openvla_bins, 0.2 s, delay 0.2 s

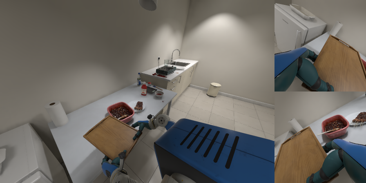R -33 275 620, -73 65 -20, -35 -11 93, 85, tips 15 -3 124, 22 97 126, 4 96 125. L -114 337 507, 13 -1 99, 93 -33 -13, 82, tips 15 3 124, 20 -96 125, 4 -93 125. Base. Head -46 29. Camera 1494, 0 -88 -48

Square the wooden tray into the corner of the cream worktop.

128 128 128 128 128 128 222 128 128 128 127 128 127 128 128 128 128 128 128 128 128 128 215 128 128 128 128 128 128 128 128 128 129 117 128 128 128
